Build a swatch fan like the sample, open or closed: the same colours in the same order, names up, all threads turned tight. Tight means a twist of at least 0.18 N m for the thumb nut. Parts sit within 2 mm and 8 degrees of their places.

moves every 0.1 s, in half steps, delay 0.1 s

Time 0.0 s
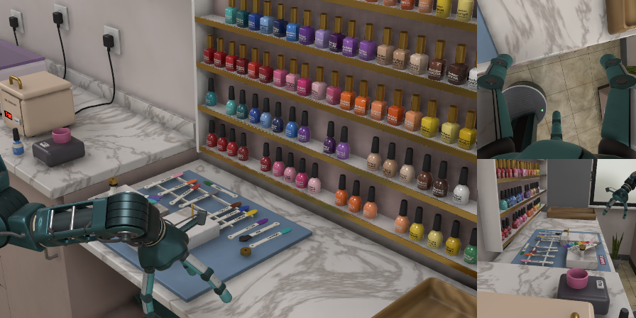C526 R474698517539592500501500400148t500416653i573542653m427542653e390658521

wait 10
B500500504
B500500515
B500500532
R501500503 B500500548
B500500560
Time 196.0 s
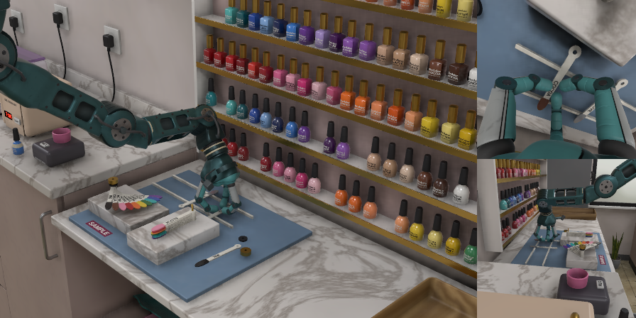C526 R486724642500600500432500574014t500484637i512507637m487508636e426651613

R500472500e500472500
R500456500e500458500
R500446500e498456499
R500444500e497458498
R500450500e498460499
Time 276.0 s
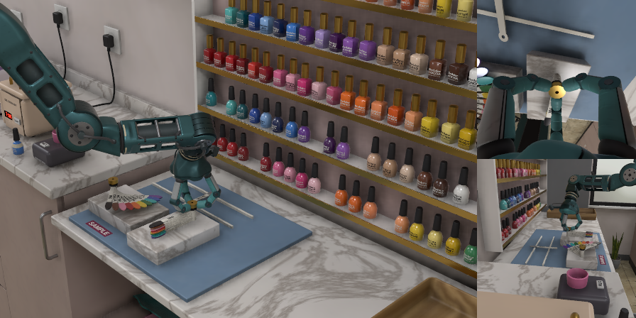C526 R469710620500600500540500408020t500482635i516509635m485509635e415640583

Rm510493492
R500498500500512500500
R500498500500540500500
R500498500500568500500t500509494i488493492m512491490
R500498500500580500500t500511492i486491490m514490488
R499498497500582500500t500512491i484490488m516489486
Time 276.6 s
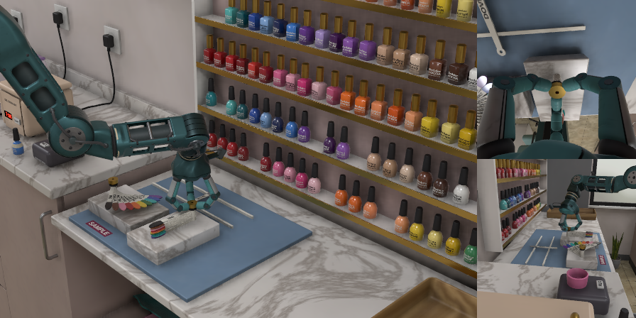C526 R469709620500600499509499400020t500483635i516509635m484509635e410642581

R499500497501582498500t500510493i487492491m513491489
R498500499501570498500t500509494i488493492m512491491
R500498500500542500500t500511492i486492490m513490489
Rt500512492i484490488m515489488
R501500498i483490487m514490488
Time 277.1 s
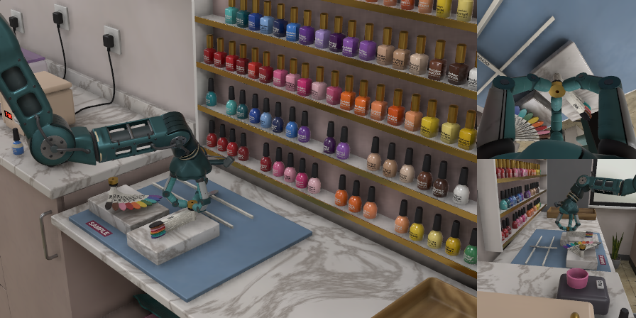C526 R469709620500600500457500410019t500482635i517510635m485508634e401646579

Rm514489488
Rt500508495i490493493m509493493
Rt500501499i498499499m502499499
Rt500499500i500500501m499500500
Rt500499500i501501500
R501500498500500500500t500498500i501501500m499501500
Ri502501499
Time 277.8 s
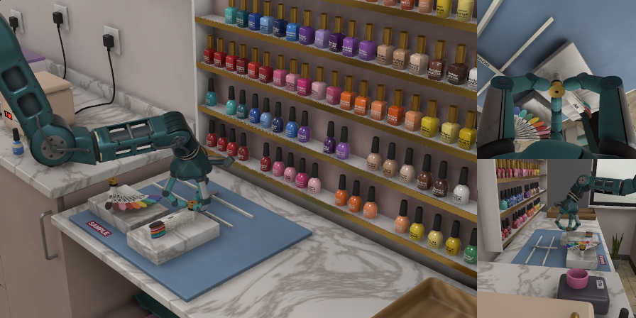C526 R469709620500600500457500410023t500480636i518510636m483510635e401646579

Rt500498499
Ri501500500m500500499
hold
Ri499500500
Rt500501500
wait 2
R498500499500452500500
R500500500500406500500
R502500501500400500500
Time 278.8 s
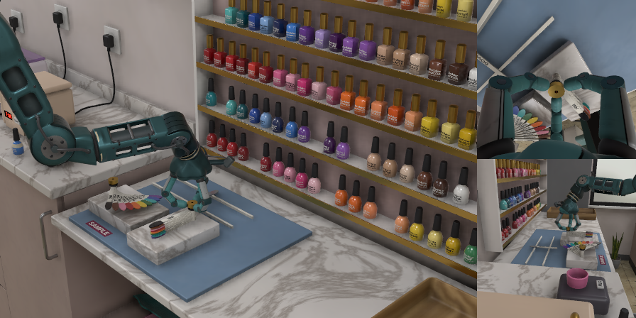C526 R469709620500600499466499406026t500479635i519511635m482510634e402646580

R502500501502424501500t500499501i499499501m500500502
R500500500502458501500i494497501m505497502
Ri491495501m508495502
Rt500502499i498499498m502499498
Rt500509496i491495492m509495492
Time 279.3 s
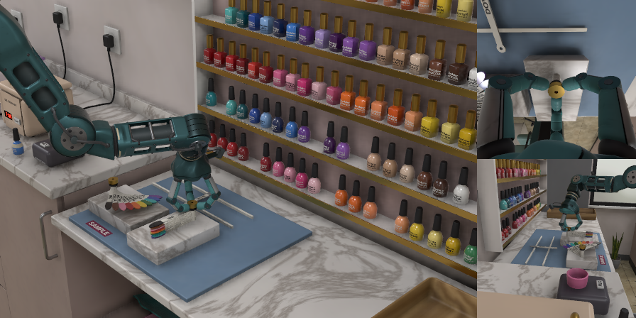C526 R469709620500600500521500402024t500478636i517510637m483510636e411642581

Rt500514492i484491485m515491485
Rt500514492i482490485m516491486
hold
Rt500511493m515491488
Ri483491487
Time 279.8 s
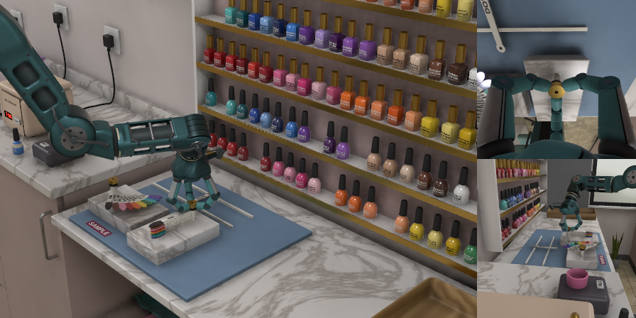C526 R469710620500600500521500402020t500481634i516509635m485509634e411642581

Rm515492489
hold
hold
R502498501498532499500
R502498501498562499500
R500498500500580500500
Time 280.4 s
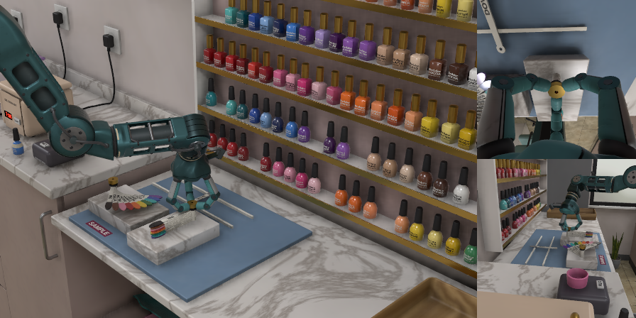C526 R469710620500600500514500401020t500481634i516509635m485509635e410642581

R500498500500580500500
R500498500500582500500t500512492i484492488m516493489
R499498502500578500500i484492489m516493489
R501500503501552498500t500513491i484492489m516493489
Ri484493489m516493489
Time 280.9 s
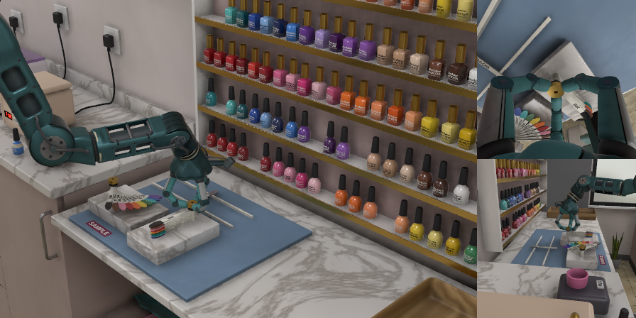C526 R469709620500600500448500415019t500481635i515509634m485509635e400646579

R500500500i484492489m516493489
Ri484493489m516493489
Rt500509494i488494492m513494492
Rt500503498i495498498m505498498
Rt500499500i500500501m500500501
Rt500499500i501500500m499500500
Rt500498499i501501499m499501499
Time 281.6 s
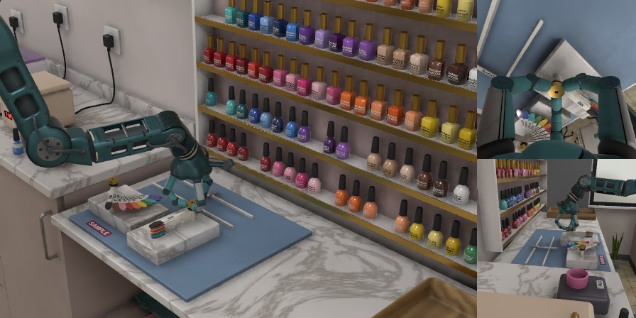C526 R469709620500600500441500419022t500481635i516509636m484509636e398647579

Rt500498499i501501499m499501499
hold
hold
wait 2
R500500500499474502500
R500500500499448502500
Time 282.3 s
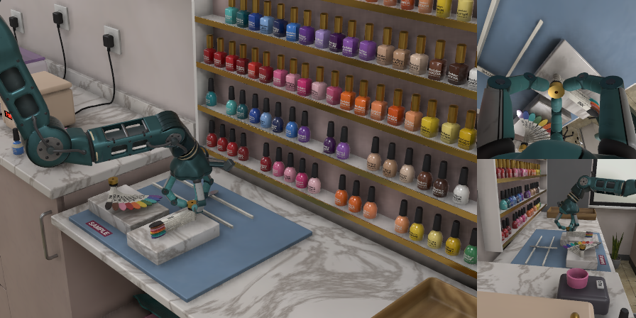C526 R469709620500600500441500419025t500478634i518510635m482510635e398647579

R502500501500436500500
R500500500500444500500
R500498500500464500500
hold
hold
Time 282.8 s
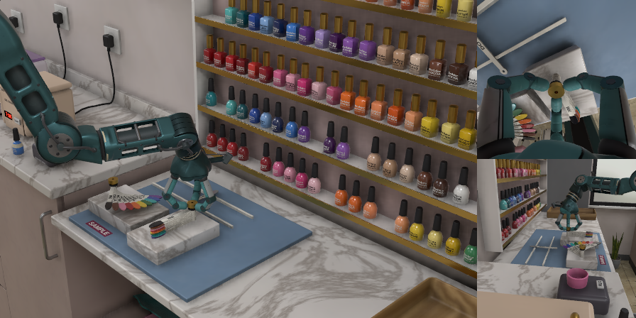C526 R469709620500600499481499402026t500478634i518510635m482510635e404645580

hold
R500502500500510500500t500503503i497498502m503498502
R500502500502516501500
Rt500504502i497498501m499501501
R500500500500504500500t500501498i497498497m503498497
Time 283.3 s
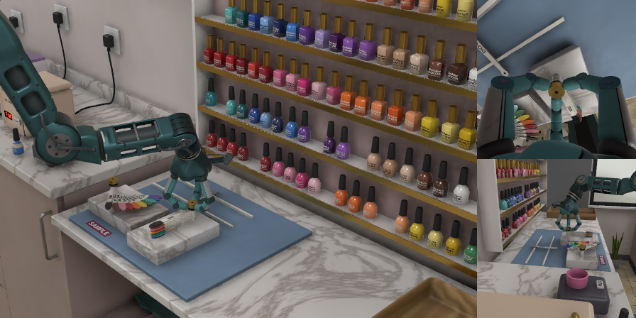C526 R469709620500600500474500403023t500480637i517510637m483510637e403645580

Rt500507494i489494491m512493491
Rt500512491i483490486m518490486
Rt500509495i487493491m514492491
Rt500510494i486492490m514492490
Rt500511493i484491488m516491488
Rt500513491i482490486m518490486
hold
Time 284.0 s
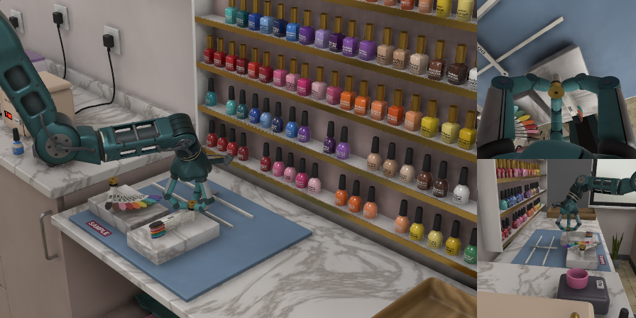C526 R469710620500600500474500404020t500481635i516509635m484509635e403645580

R501496503t500513492i483490487m517490487
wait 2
R502496501500512500500
R502496501500522500500
R501496503500526500500
R501496503501526498500
R502496501501526498500
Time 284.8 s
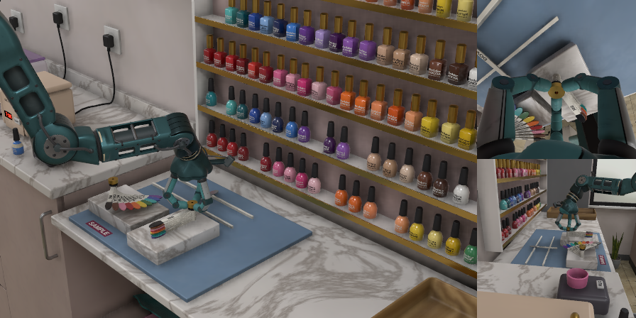C526 R469710620499600500463500407020t500482635i516509635m484509635e402646580

R500496500498526499500
R500496500498526499500
R502498501500526500500
R502498501500526500500
R500498500500526500500
